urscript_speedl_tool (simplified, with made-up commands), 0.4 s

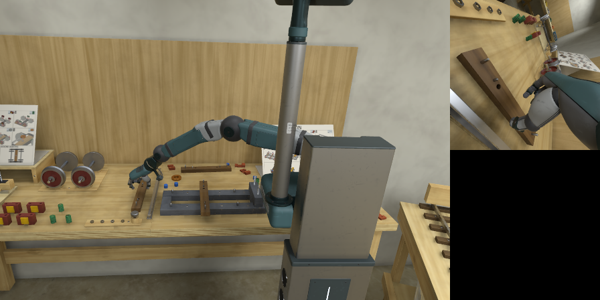R -367 730 1333, -4 92 39, -100 0 -9, 33, tips 15 13 124, 15 80 125, 6 43 74. Base. Camera 781, 1 37 93, 100 -4 0

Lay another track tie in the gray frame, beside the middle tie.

speedl(in_tool([0.024, 0.001, 0.057, 0.00, 0.00, 0.00]), a=5)
rq_move(167)
set_thumb([0.000, 0.000, 0.000])
set_index([0.000, 0.000, 0.000])
set_middle([0.000, 0.000, 0.000])
set_base([0.000, 0.000, 0.000])
